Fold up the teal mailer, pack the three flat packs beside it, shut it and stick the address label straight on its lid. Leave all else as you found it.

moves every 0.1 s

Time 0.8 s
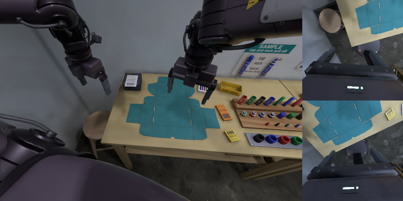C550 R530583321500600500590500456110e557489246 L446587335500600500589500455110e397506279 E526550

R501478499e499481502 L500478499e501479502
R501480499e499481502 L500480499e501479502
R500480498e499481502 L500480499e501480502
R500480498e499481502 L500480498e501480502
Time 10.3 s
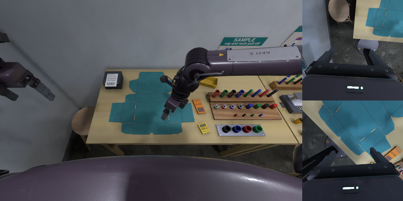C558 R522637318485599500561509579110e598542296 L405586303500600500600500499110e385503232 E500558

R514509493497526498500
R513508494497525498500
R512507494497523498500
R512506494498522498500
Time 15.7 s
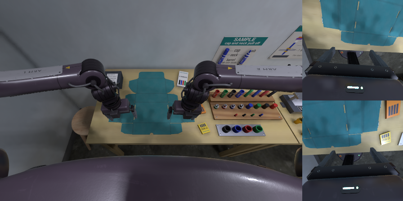C558 R536645311494600500600506499110e606551290 L466644311513599497599487503110e391555289 E500558

L499503501503503506500e514492513
L499501501502502504500
L499500500501501502500
hold
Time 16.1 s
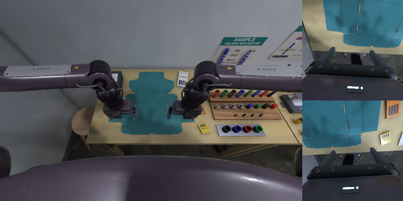C558 R536645311494600500600506499110e606551290 L466645312506600500600494499110e394553292 E500558

hold
hold
R500499499
hold
L500499498
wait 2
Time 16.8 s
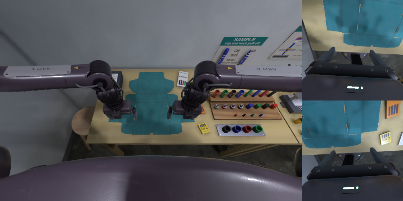C558 R536645311494600500600506499110e606551290 L466645312506600500600494499110e394553292 E500558

R500501499500500500460 L499501499500500500460
R502511499500500500460 L497512499500500500460
R504524499500499500460 L495524499501500500460
R506534499 L493533499e503513500
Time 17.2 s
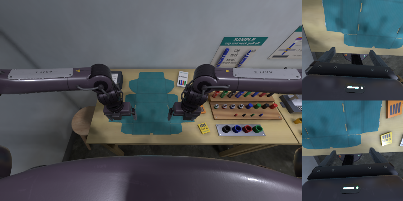C558 R537650311494600500600506500099e606554290 L465650312506600500600494499102e394556292 E500558

R508539499500500500460 L492539499500500500460e502514500
R509542498500500500465 L492542499500500500462e503517500
R508541498501500500500 L492542498
R506539499 L494540498
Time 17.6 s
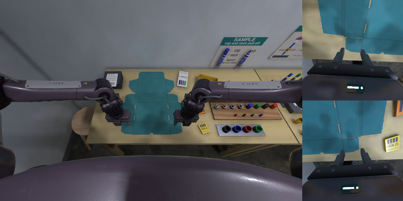C558 R540668311494600500600506500050e605562289 L461668311506600500600494499050e395563292 E500558

R504536499 L496536499501500500500
R502528499e492513503 L497528499
R500519499e492508504 L499518499
R500509499 L500509499
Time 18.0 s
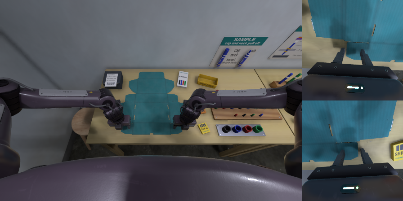C558 R541681311494600500600506500050e602568290 L460681311506600500600494499050e397569292 E500558

hold
hold
R497501499 L503501499
R493500499 L505501499
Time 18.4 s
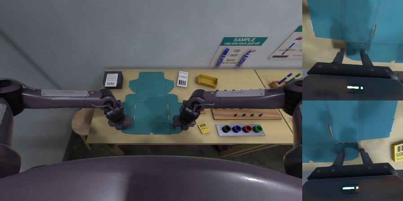C558 R541682311495600500600505500051e602568291 L460682312505600500600495499050e398570293 E500558

R492500499 L506500499
R493500500 L506500499
R495498500 L504499499
R496496500 L504496499
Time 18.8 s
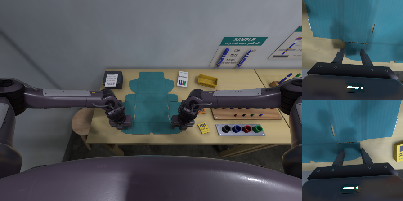C558 R540682311495600500600505500051e600569291 L461682312505600500600495499050e399570293 E500558

R496491499 L504492499
R495487499 L505487499
R493484499 L507484498
R491482499 L509482499e502492504
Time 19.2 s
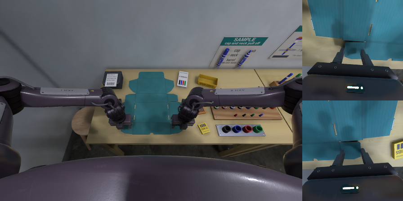C558 R539677311495600500600505500051e601567291 L462677311505600500600495499051e398568293 E500558

R488480499 L512480499e504490506
R487482499 L513482499
R498492499500500503500 L502492499500500497500
R510503500500500505500 L490503499500500495500
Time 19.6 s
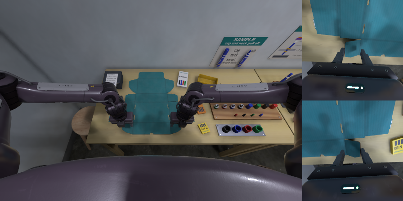C558 R536671311494600500600506500050e602565291 L464671312506600500600494499050e398565294 E500558

R513513499500500505500 L487512499500500495500
R509517499500500505500e506504493 L492516499500500495500
R503516499500500505500 L497517498500500495500
R499512500500500505500 L501513500500500495500
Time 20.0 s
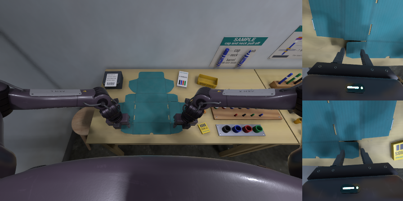C558 R540678311487599500599513500050e606566287 L460678312513599500599487500050e393568289 E500558

R494504499500500507500 L506504499500500492500
R490495499501500510500 L510495499501500490500
R489486498501500512500 L511486498501500489500
R487480498500500512500 L514479499500500488500
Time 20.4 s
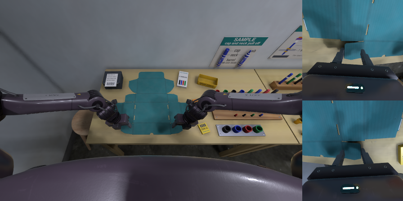C558 R538677311474597500597526499052e610566282 L463677311525597500597475500052e389568284 E500558

R482477498500499511500 L518477499500500489500e493494494
R481479499500500509500 L518480499500500491500e497495498
R480484500500500507500 L520484499500500493500e501497502
R477489500500500505500 L523488499500500495500
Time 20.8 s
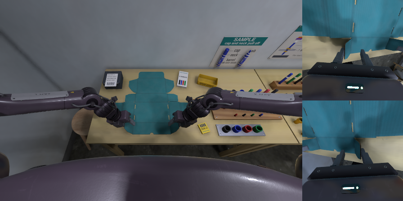C558 R530668311462592500592538500050e613565280 L471668312538592500592462500050e387565283 E500558

R474493499500500505500 L526494500500500495500
R472499498500500504500 L528499499500500495500
R473505498500500504500e485509513 L527505499500500496500
R477511499500500503500e484509513 L523511499500500497500
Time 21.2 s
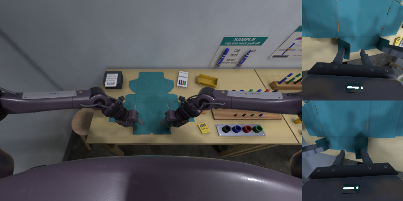C558 R518668311456590500590544500050e608568284 L482668312544590500590456500050e391569286 E500558

R482515499500500502500 L518515499
R486517499500500502500 L514517499501500498500
R491517499 L509516499
R495514499 L505514499
